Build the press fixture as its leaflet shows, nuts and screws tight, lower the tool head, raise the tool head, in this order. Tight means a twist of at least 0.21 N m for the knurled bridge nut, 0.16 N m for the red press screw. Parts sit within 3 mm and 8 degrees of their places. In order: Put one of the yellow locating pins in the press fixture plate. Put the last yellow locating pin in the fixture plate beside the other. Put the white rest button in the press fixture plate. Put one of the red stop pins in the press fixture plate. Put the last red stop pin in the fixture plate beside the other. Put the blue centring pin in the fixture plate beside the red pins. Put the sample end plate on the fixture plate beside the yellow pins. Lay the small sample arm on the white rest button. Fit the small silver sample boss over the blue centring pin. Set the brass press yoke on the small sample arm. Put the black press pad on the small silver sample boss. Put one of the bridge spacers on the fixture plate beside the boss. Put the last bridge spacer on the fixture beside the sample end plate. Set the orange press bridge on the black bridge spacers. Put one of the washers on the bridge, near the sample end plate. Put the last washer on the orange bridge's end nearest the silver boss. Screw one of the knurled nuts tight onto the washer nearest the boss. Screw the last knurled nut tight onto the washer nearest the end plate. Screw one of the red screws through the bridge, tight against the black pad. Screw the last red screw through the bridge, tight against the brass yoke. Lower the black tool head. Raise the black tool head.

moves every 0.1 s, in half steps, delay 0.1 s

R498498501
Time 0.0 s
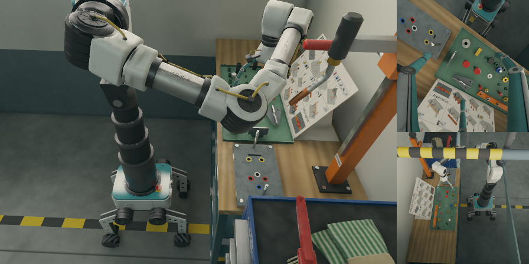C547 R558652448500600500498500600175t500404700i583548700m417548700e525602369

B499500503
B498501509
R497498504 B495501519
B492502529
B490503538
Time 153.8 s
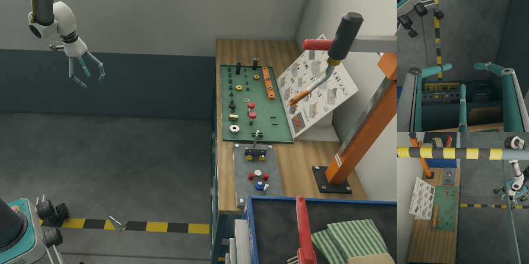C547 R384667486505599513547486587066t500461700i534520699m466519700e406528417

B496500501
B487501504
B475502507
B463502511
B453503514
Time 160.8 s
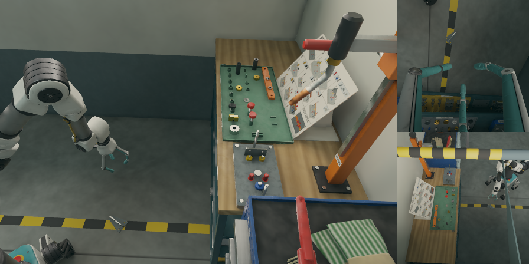C547 R403759442504599514534485593066t500461700i534520699m466519700e399603392

hold
R505510511499484498500
R511522528497464495500
R515544550495438489500
R514564566493418486500
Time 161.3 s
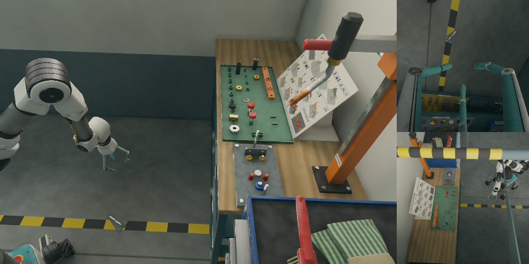C547 R404761444504599514523485596066t500461700i534520699m466519700e400605398

R509584575492400484500
R500598580490392485500
R490612571491386486500
R481622562490384489500
R472634549489384492500
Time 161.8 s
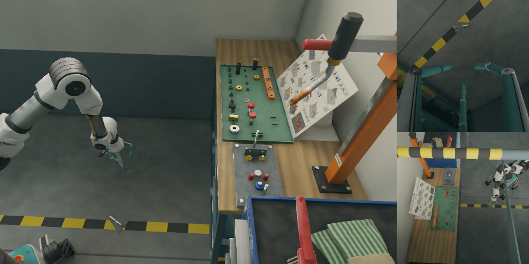C547 R405780460505599511452493587066t500461700i534520699m466519700e403623422

R464642537490386494500
R458652520489388496500
R456654505491392500500
R456656487492396502500
R456654472491402504500
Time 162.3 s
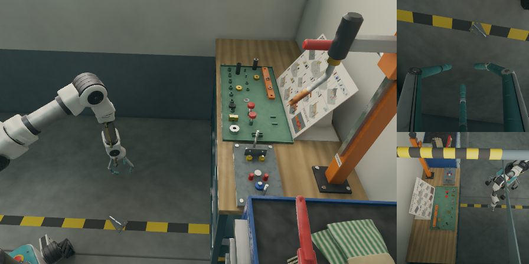C547 R397811466501600506403500525066t500461700i534520699m466520700e403652439

R456652459492406506500
R457650447492412506500
R464642438494420507500
R467632431494428507500
R474628422494434507500
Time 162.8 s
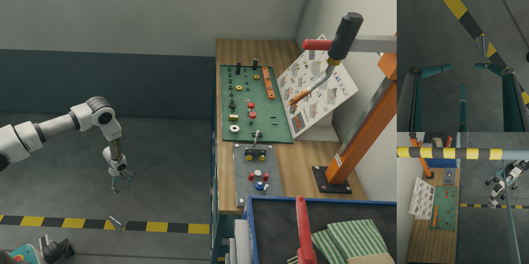C547 R387843457495600498408495462066t500461700i534520699m466519700e401683442

R477628414494436507500
R478628407494438507500
R481626405496442506500
R486616409496450506500
R490602423497462504500
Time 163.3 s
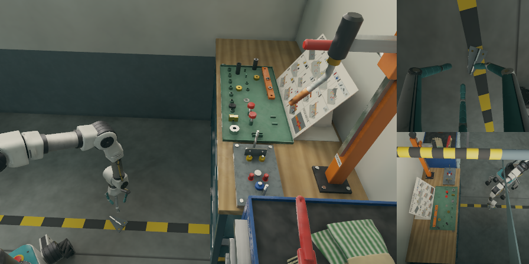C547 R382870438492599491434488426066t500461700i534520699m466519700e399710432

R493582443496474502500
R494560463498484501500
R497538479
hold
hold
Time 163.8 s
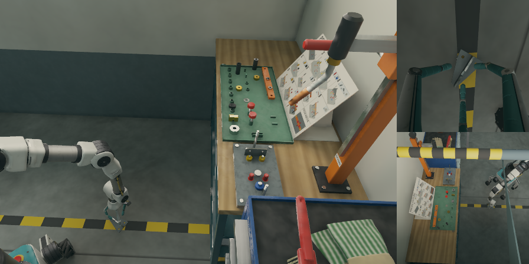C547 R381884428492599488446485417066t500461700i534520699m466519700e395723425

hold
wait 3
R501496502
hold
R503496501
hold
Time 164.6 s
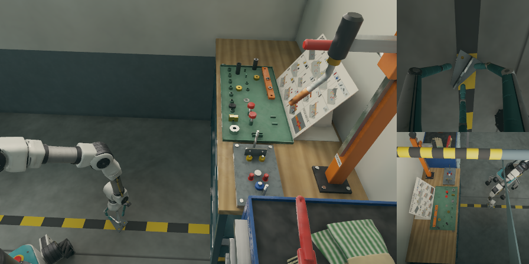C547 R381885428492599488446486417066t500461700i534520699m466519700e394723425

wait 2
Rt500509500i501500500m499501500
Rt500504502
Rt500504502
Rt500505502
Rt500508500
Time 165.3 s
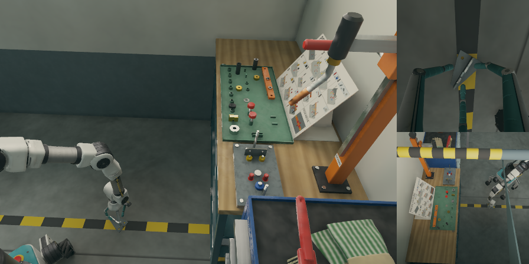C547 R381885428492599488446486417062t500467702i535520699m466520700e395723424

Rt500509500
Rt500510499
Rt500509499
Rt500509499
Rt500509499
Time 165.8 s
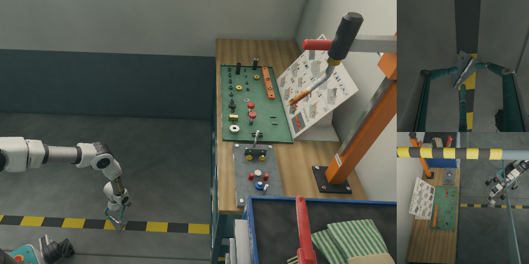C547 R381885428492599488446486417052t500482701i535520699m466520700e395723424

Rt500508499
Rt500508499
hold
hold
R501510497
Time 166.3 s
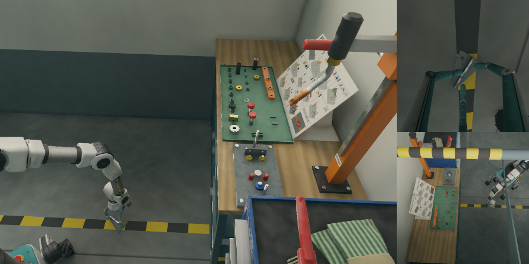C547 R381885428492599488446486417045t500493699i535520699m466520700e395723424

R503524496502502499500
R502532495
R501528497
R501518497
hold
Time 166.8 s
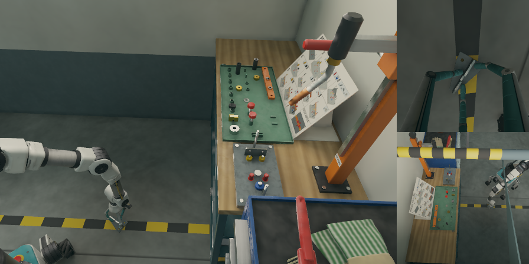C547 R382890428492599489446486417044t500494699i535520699m466520700e392728421

hold
Rt500498501
Rt500497502
Rt500496503
Rt500513495i492496500m507495500
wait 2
Rt500507497i497497500m504497500
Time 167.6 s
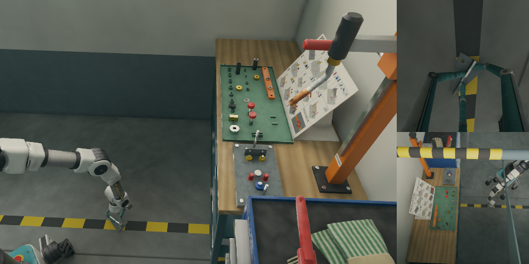C547 R382891428492599489446486417034t500502696i529518700m471518700e392729420

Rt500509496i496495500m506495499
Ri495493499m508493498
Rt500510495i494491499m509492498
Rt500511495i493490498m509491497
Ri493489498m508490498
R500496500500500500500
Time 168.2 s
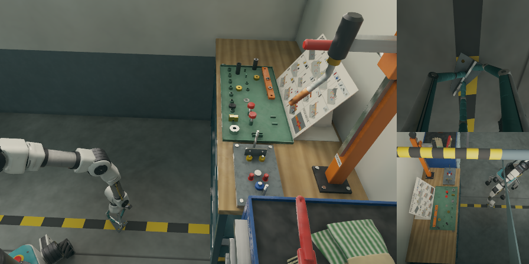C547 R382891428492599488446486417029t500502696i527516700m475516700e392729421

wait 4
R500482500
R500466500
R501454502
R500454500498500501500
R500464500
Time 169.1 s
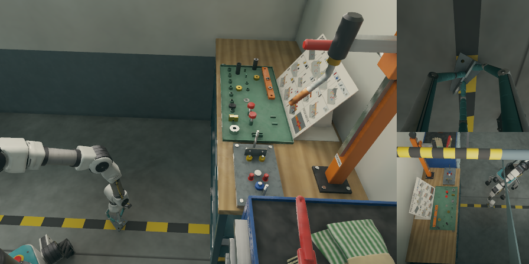C547 R382886428493599489446486417028t500502696i526515700m476516700e394723424

hold
Rt500504498i505507501m492507502
R499498498i506509502
hold
Rm498502500
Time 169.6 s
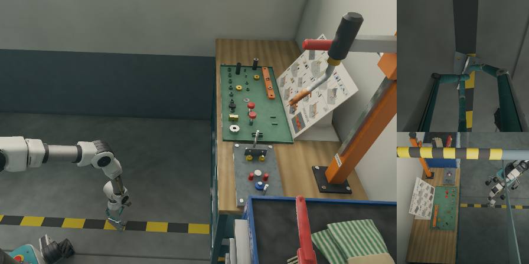C547 R382883428492599488446485417036t500514691i526515700m474514700e395721425

Rt500487506i508505500m492505500
hold
Rt500487506
Rt500493503
hold
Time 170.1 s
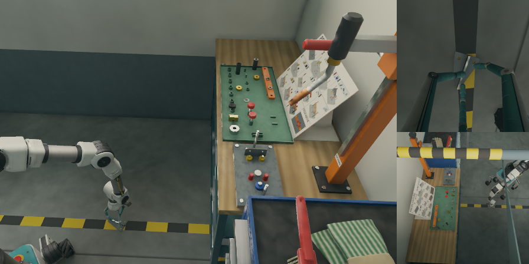C547 R382883428492599488446485417040t500499698i534520700m466519700e395721425

hold
Rt500499500
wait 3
R500504500495486503500
R501510502489472505500
R500514504487464506500
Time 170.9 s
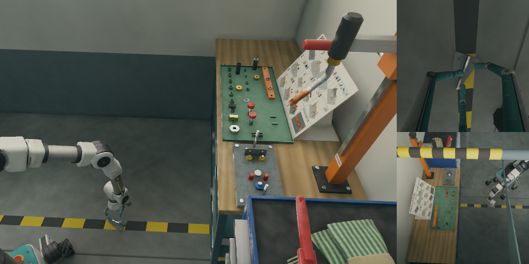C547 R382884428492598485451483414043t500496699i535520700m466520700e394722426

R503512505487468506500
R502506504491478504500
R501502502495488503500
R500498500
hold
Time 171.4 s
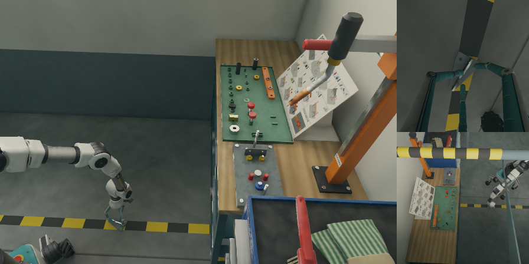C547 R382886428492597477465476409043t500496699i535520700m466520700e390726427

hold
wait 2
R500510500
R499522503
R499528503500502500500
R499524503
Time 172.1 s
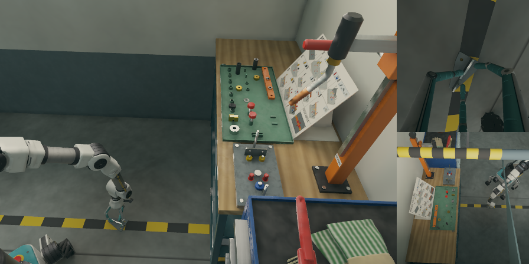C547 R382888428491597477465476409043t500496699i535520700m466520700e388729425

R500514500
hold
Rt500497502
R498502496t500495502m499500499
Rt500492503
Rt500490504
Rt500513494i492495500m508494500
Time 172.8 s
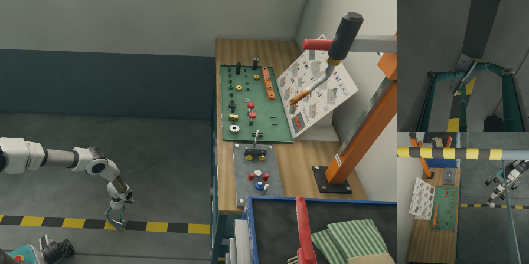C547 R382891429491597477465476410043t500498698i535520700m465520699e386731424

Rm508495500
Ri492495499m508495500
Rt500508496i492494499m507495500
Rt500509496i490491498m507493500
Rt500510495i491490498m506492500
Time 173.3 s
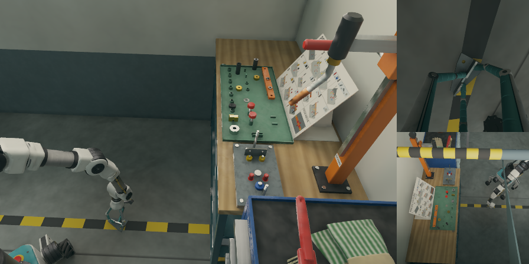C547 R382891429491597477465476410035t500504695i527518700m471518700e386732424

Rt500511495i492488497m507490499
Ri493487497m507489498
Rt500512494i494486497
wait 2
Rt500491504i501498500
Rt500488505
Rt500487505i500499500
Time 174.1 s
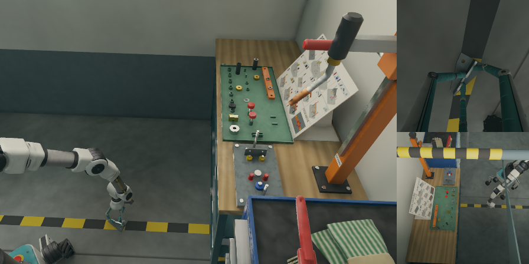C547 R381891428491597477465475410030t500500696i527516700m472516700e386732424

Rt500488504i499498499
Rt500489504i500499500m506491498
Rt500491504
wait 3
R502504504504500498500
R502506504508500498500
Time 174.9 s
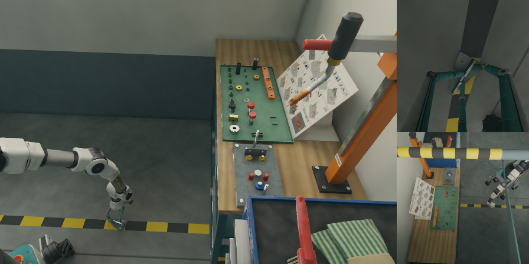C547 R381891428491597477465475410029t500498697i528515700m474513700e386732424

hold
hold
R502506504
Rt500501500
hold
R502506504t500501500
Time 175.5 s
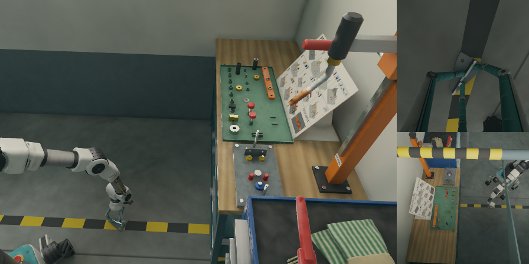C547 R381891428492598480465478409029t500500697i528516700m474514700e387731423

Rt500513494m504492499
hold
hold
Rt500509496i500496500
Ri500496500
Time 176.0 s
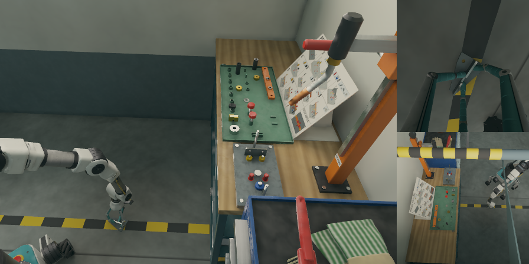C547 R382891429491598480465478409032t500503695i528518699m474516699e387732423

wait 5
R501500497
R499496498
R498492496
R498488496
R499484498i500497500
R500482500m504492499
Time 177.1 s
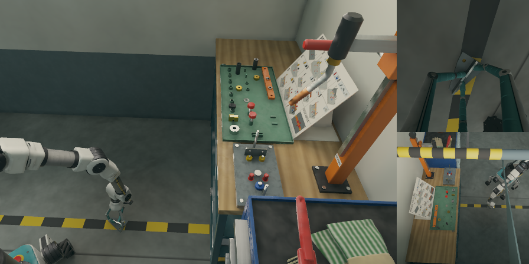C547 R381890428492598480465478409031t500502695i528519700m474514700e388730424

hold
hold
R499492498i500496499m504493498
hold
hold
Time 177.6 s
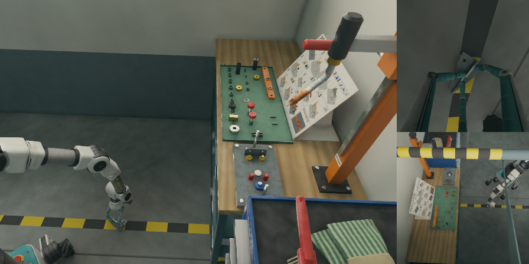C547 R381889428492598480465479409031t500503695i528519700m474514700e389729425

hold
hold
R500500500
R500506500
hold
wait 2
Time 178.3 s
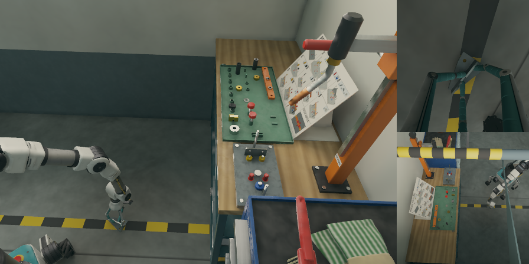C547 R381890428492598480465478409031t500503695i528519700m474514700e388730424

hold
R502496499
hold
Rt500486505i504502500m491505500
Ri505503500
Rt500486505i506504500m491506500
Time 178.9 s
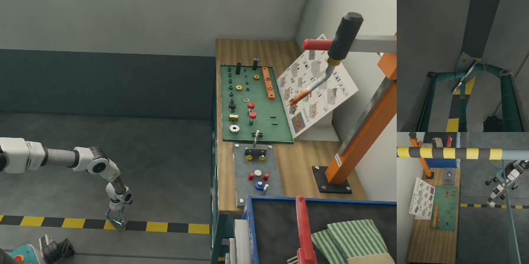C547 R381890428492598480465478409039t500495698i531520700m468517700e388730424

R500498500t500487503i502501500m497503500
Rt500488503i498499500m501500500
Rt500488503m503498500
Rt500488503
Rt500489503
Rt500490503
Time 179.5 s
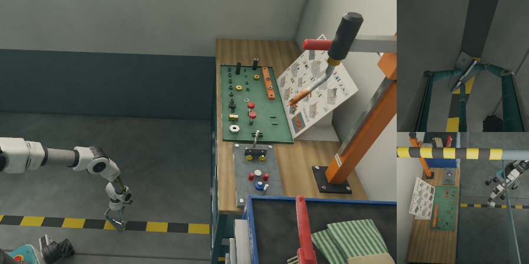C547 R381890428492598480465478409044t500490699i531521700m468518700e388730424

Rt500492503
Rt500494503
Rt500495503
Rt500496502
hold
Rt500490500i499496500m504499500
Ri494494500m508496500
R500496500i490492500m511494500
R501488502i490493500m511493500
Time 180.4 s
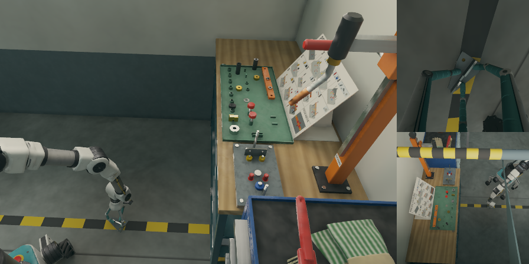C547 R381890428492598480465478409036t500487698i527517700m475514700e388730424

R501478502i490493500m505497500
R499474494509504500500i495496499m501500499
R499474485519508502500i499498499m503499499
R499482479526510503500t500499500i498498500m503498500
R498488477530512503500m503498500
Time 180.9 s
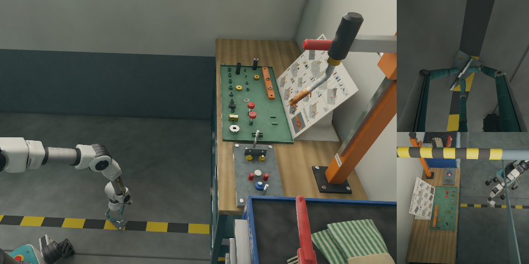C547 R381886427491599488462485409028t500481700i519511699m482511699e395725421

R500492480530512503500
R506492484528510502500
R510492493
hold
hold
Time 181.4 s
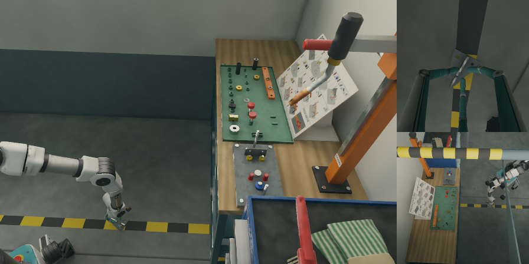C547 R382885425489599504457499410026t500480700i517510700m483510699e403725404

hold
R500498500502500499500
hold
hold
hold
R500508504503498501500t500502499i497498499m502499499
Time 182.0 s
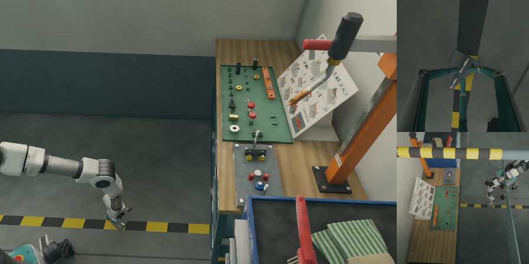C547 R382885425489599505457500410026t500480700i517510700m483510699e403725403

R502518508503494501500t500509497i489493496m510494496
R503526505t500502499i497498499m502499499
R502524504t500508498i490494497m510494497
R500516500t500497502i506503503m496502503
Rt500497502i506503502
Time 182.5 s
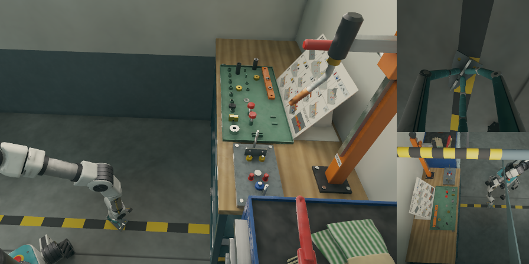C547 R382890426489599505459500409010t500488697i508506697m490506697e400730400

Ri509504503m493503503
Ri508503502m498501500
Ri508503502
hold
Rt500505500i499499502m504498500
Ri499499501
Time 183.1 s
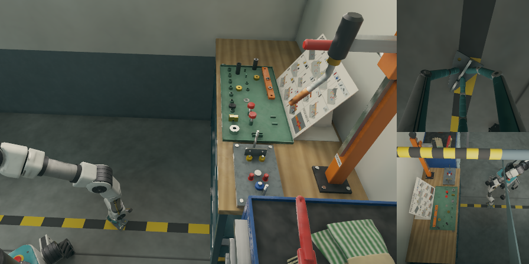C547 R382890427489599506459500409019t500483700i512507698m485508699e400730400

Rt500505500i498498501
Rt500505500i497498501m504498500
Rt500505500m504498500
Rt500501500i501500501m500499500
Rt500510496i490493495m511493495
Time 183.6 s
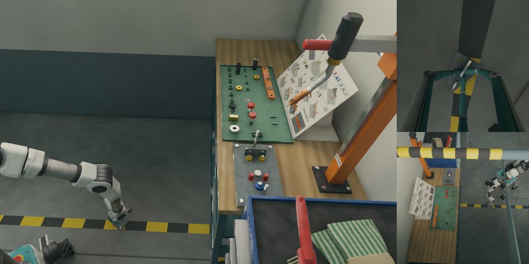C547 R382890426489599505459501409009t500490700i509506699m491506700e400730400

Rt500520491i478486489m523485488
Rt500527487i469481482m532480482
Rt500527488i474481485m525481485
Rt500527488i474480485m525480485
Rt500526488i475480485
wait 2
R500492500i476479485m524479485
R500486500
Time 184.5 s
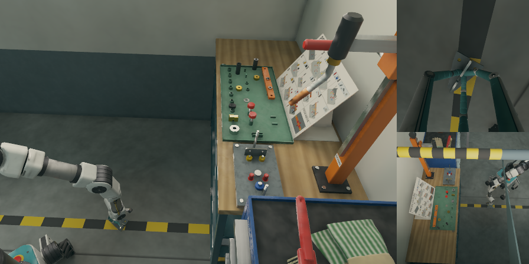C547 R382890426489599506459500409001t500492698i504505697m496505697e400731400

R501482502
R503480501i476478485m523478485
R500480500
R500480500
R500482500
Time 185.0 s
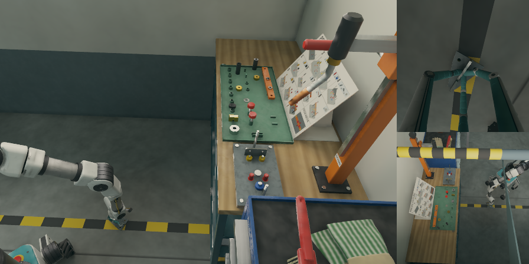C547 R382888426489599505459500409001t500492698i504504697m496504697e402728402

Ri477478486m523478486
hold
hold
Ri478478486m522478486
hold
hold
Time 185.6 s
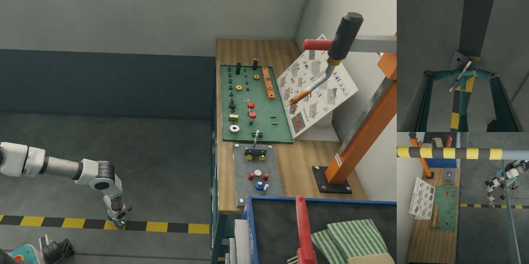C547 R382887426489599505459500409000t500491699i504504697m496504698e402727402

R500484500
R500472500i479478486m520478486
R500460500
R501456502
R500454500
R500454500
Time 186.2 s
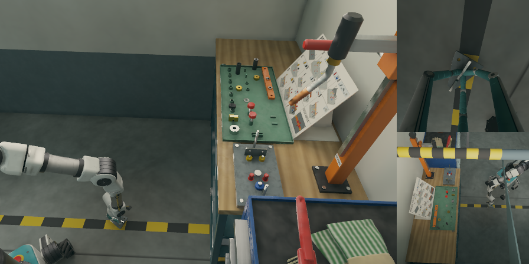C547 R382881426489599505459500409000t500491699i504503697m496503698e406720405

R499456498m519478487
R499462498
R501474497i480478486
R500488500i473486485m529486484
hold
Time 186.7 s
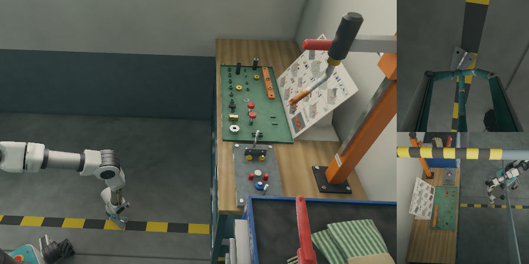C547 R382874426489599506459501409000t500494697i503500696m495499697e409714407

Rt500500502i501502503m501502502
hold
Rt500500502i500500502
Rt500504500i497498500m504499500
Rt500506498i492495497m509496497
Rt500508497i491494496m510495496
Rt500505498i494496497m507496497
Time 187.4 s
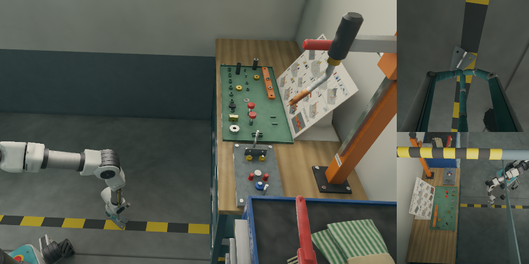C547 R382874426489599505459500409000t500495699i504503699m495503700e409714407

hold
R501506502t500503499i496497498m505497498
R501520506499498498500t500497499i502501499m499501499
R503536512498498496500t500491500i508504500m492505500
R505546515497498495500t500490500i510505500m491506500
R505548515497498495500
R502542514
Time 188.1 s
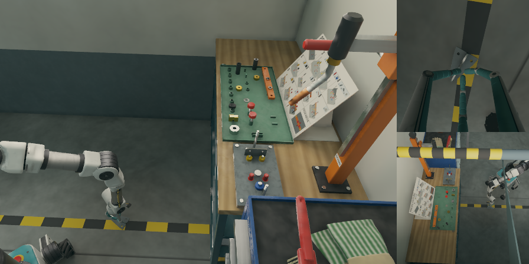C547 R382881428490599504460500408017t500485699i513507699m487508700e404721409

R502530510t500499500
hold
R501504502
hold
hold
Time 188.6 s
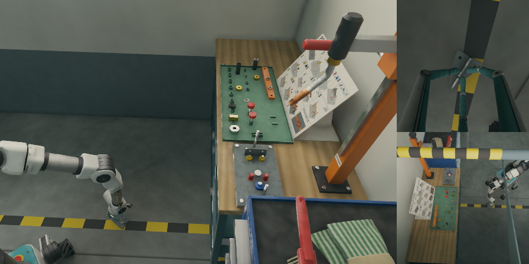C547 R383886430492600504460500408021t500483699i515508699m486509700e401725409

R500500500
R500510500499498498500
R501522497
R500526500
R501524497
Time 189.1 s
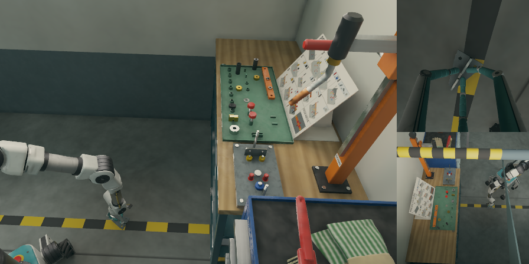C547 R383889429492600503461500408021t500483699i515508699m486509700e399728409

R500514500
hold
R500504500
Ri501501502
hold
Rt500499501
Rt500504501i498499502m505497500
Ri498499501
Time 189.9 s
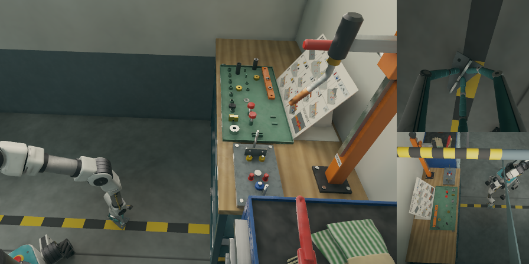C547 R383890429493600503461500408019t500484699i513508698m486509700e398729408

Rt500505500i498498501m505497500
Rt500506500i497497501m500499500
Rm499499499
Rt500505500i497497501
Rt500500499i497497500
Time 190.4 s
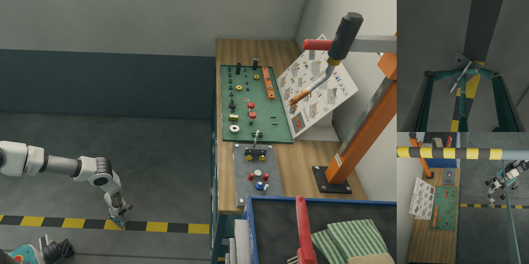C547 R384890430493600503461500408011t500491700i510507699m488508700e398729408

R496506500i496497501
Ri497497500
hold
Rt500499500i497497500
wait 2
Ri498498501
Rt500499501i498498501
hold
Rt500502499i498498499m504498498
Rt500507497i491494496m511494496
Rt500512495i485490493m516491493
